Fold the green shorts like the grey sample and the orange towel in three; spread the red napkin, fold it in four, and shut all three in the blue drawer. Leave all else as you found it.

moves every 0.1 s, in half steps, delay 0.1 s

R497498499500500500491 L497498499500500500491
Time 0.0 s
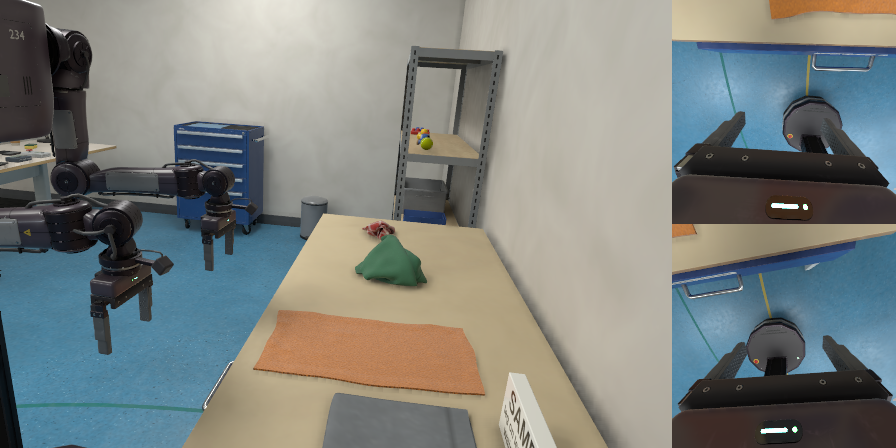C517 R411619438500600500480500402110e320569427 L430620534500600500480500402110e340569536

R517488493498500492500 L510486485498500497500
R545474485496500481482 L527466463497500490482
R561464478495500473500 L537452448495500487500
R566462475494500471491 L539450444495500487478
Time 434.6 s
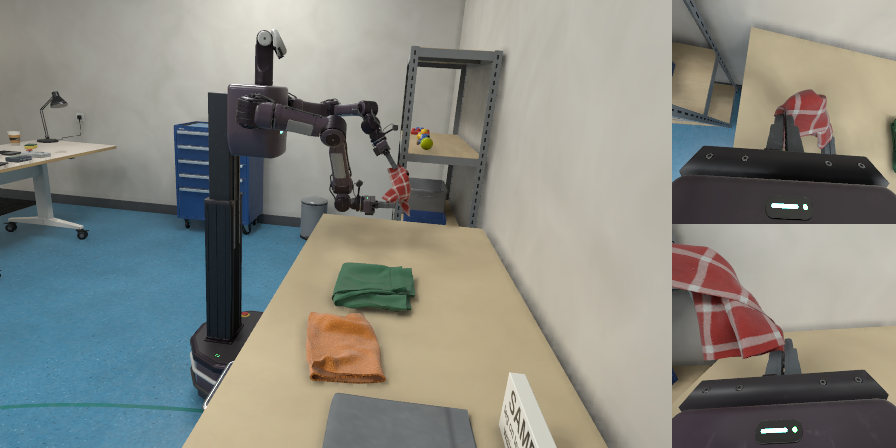C517 R570620712600499494494500400002e500544673 L572588750556581479486485402003e496535828

hold
hold
hold
hold
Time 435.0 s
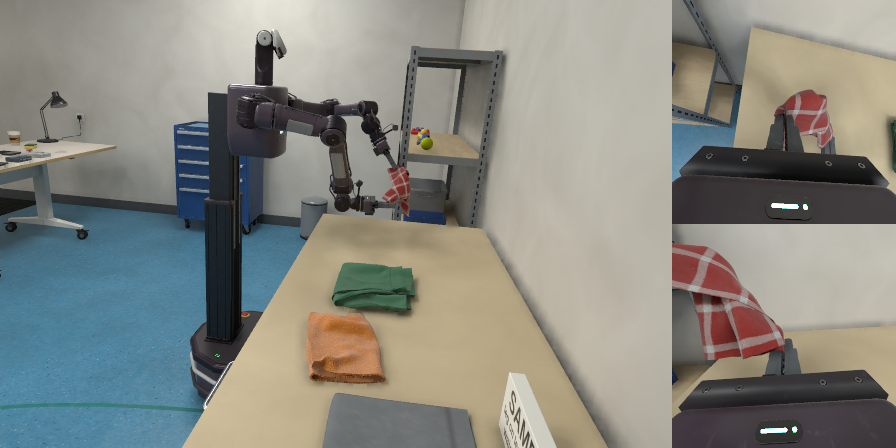C517 R570620712600499494494500400002e500544673 L572588750556581479486485402003e496535828

hold
hold
hold
R497498499500500500500
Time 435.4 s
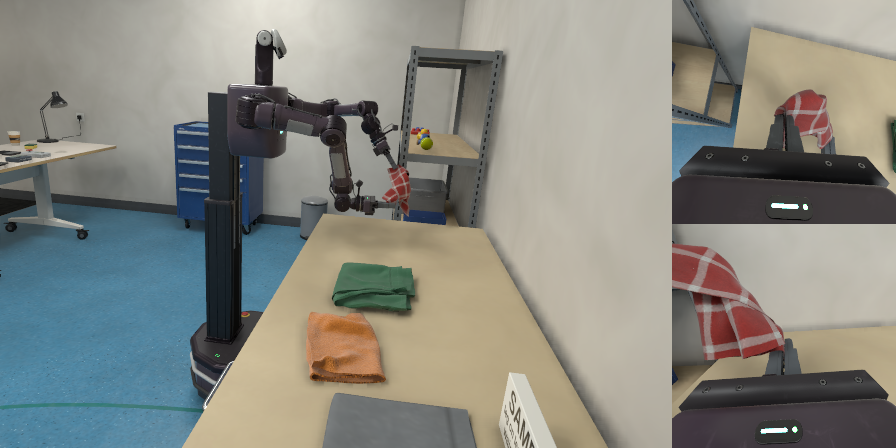C517 R570620712600499494494500400002e500544673 L572588750556581479486485402003e496535828

hold
hold
hold
R497498495500500500517 L497496499502500499490
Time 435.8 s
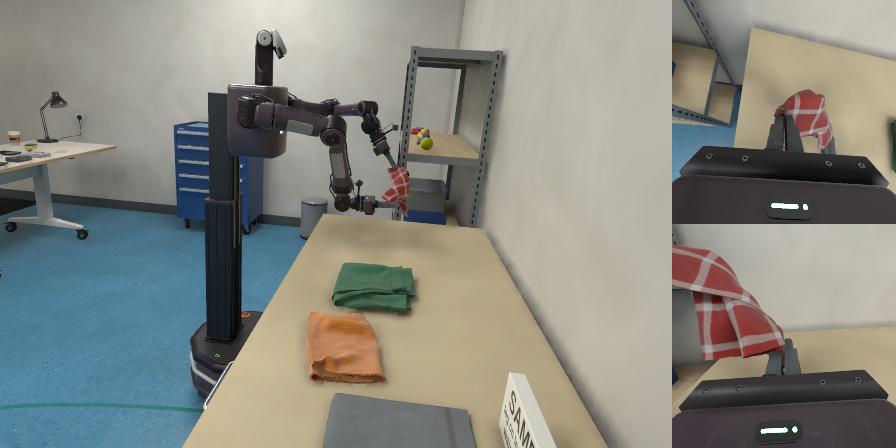C517 R570620713600499494494500400002e500544674 L572588750556580479486485402003e496535828

hold
hold
R498500497
hold
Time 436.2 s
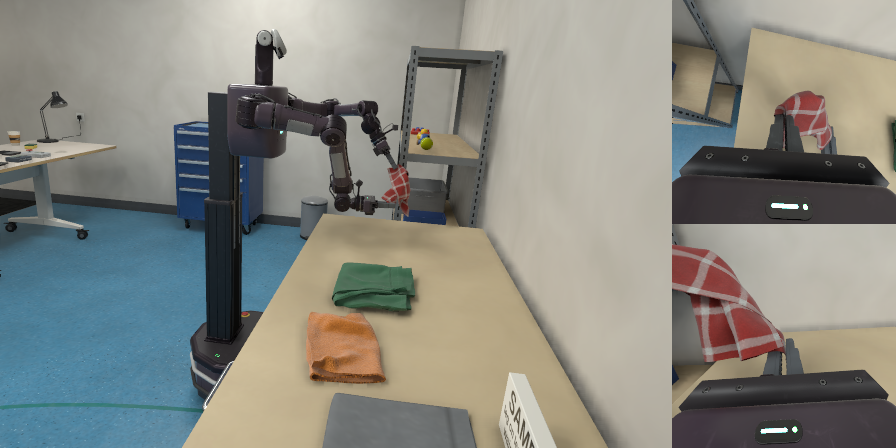C517 R570620712600499494494500400013e500543674 L572588750556580480486485402003e496535828

hold
R497498499500500500520
hold
hold
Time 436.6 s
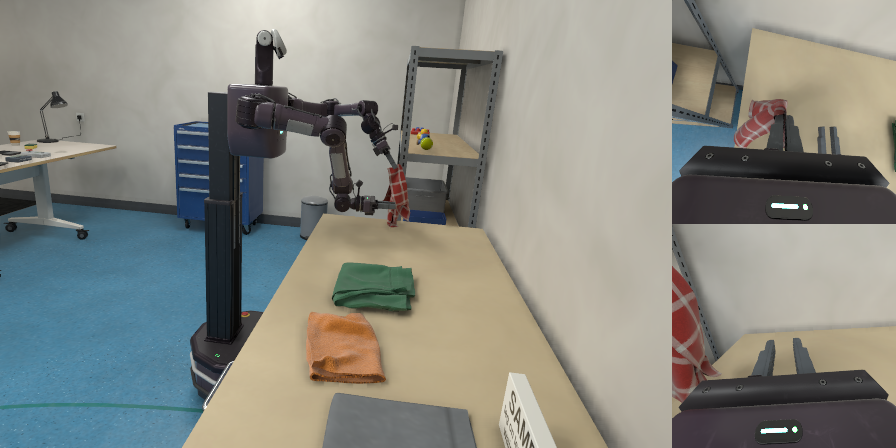C517 R570620712600499494494500400033e500544674 L572588750556580480486485402002e496535828

hold
hold
R491498493 L496496498499500498500
R482500490496500500503 L497492495500500496500
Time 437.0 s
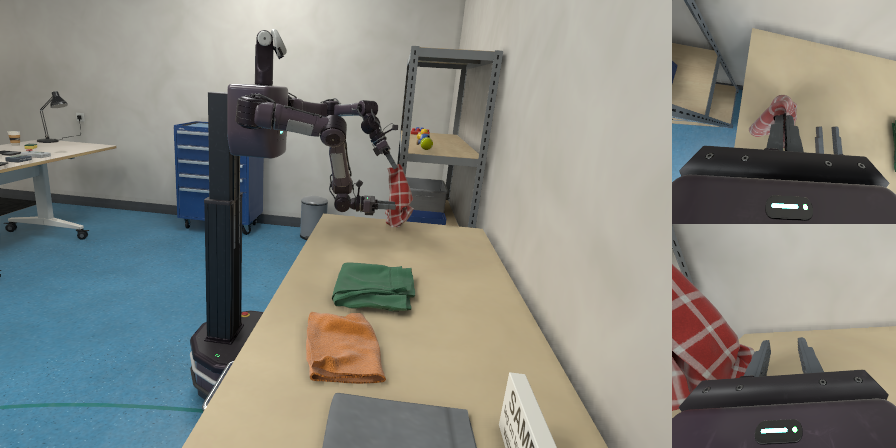C517 R570620712600499494494500400039e500544674 L572588750556580480486485402002e496535828

R469502486491500501500 L496486493501498495500
R457502481491500501505 L492482491499498494500
R453502479493500500500 L491480489499500494500
R452502482493500500500 L491480489501500495500
